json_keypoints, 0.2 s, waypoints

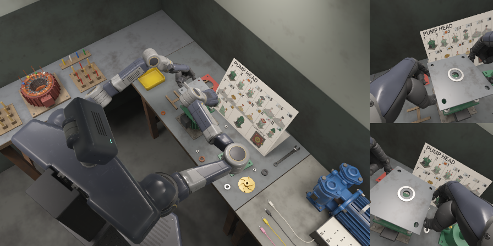R 603 -39 247, 8 18 -98, 94 -33 2, 31, tips 14 15 124, 15 79 125, 6 43 75, -10 40 66, -21 39 59. L 643 88 249, -11 -44 -89, -96 27 -1, 30, tips 8 -19 123, 13 -83 125, 6 -44 72, -10 -40 65, -22 -39 59. Base. Camera -111 -495 1466, 40 33 -86, 59 -81 -3
{"right": {"points": [593.3, -61.1, 364.4, 579.0, -30.9, 246.3, 627.3, -48.0, 247.2], "thumb": [13.8, 14.8, 124.1], "index": [14.9, 78.7, 125.2], "middle": [6.1, 43.3, 74.5], "ring": [-9.9, 40.0, 65.7], "little": [-21.4, 38.6, 59.3]}, "left": {"points": [656.6, 140.0, 356.4, 619.0, 94.3, 249.1, 666.9, 80.8, 249.6], "thumb": [7.5, -18.6, 123.3], "index": [12.6, -83.1, 125.2], "middle": [6.1, -43.6, 72.5], "ring": [-9.8, -40.0, 64.7], "little": [-21.6, -39.3, 58.8]}, "base": [0.0, 0.0, 0.000]}

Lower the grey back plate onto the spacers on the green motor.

{"right": {"points": [591.3, -56.1, 364.2, 577.0, -25.3, 246.3, 625.4, -41.5, 247.3], "thumb": [27.2, 16.0, 123.9], "index": [18.0, 80.2, 125.5], "middle": [6.1, 43.3, 74.6], "ring": [-9.9, 39.8, 65.2], "little": [-21.8, 39.6, 59.4]}, "left": {"points": [648.3, 120.2, 346.1, 608.6, 75.3, 239.1, 656.9, 60.1, 239.6], "thumb": [16.0, -15.6, 124.4], "index": [15.6, -79.2, 125.5], "middle": [6.0, -43.6, 73.1], "ring": [-9.9, -39.5, 65.4], "little": [-21.5, -39.6, 59.0]}, "base": [-0.2, 0.1, -0.001]}
